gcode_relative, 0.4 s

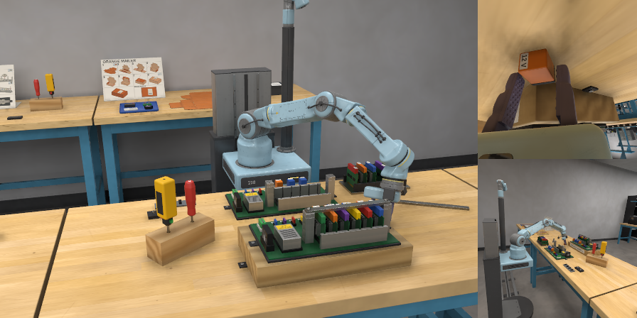R 740 234 25, 23 -21 -95, 66 75 -1, 40. Base. Camera 1901 -507 686, -92 22 -33, 24 97 -2

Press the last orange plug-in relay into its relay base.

G91 G1 X-3.8 Y2.2 Z20.1 A1.1 B1.6 C4.0 S40.0
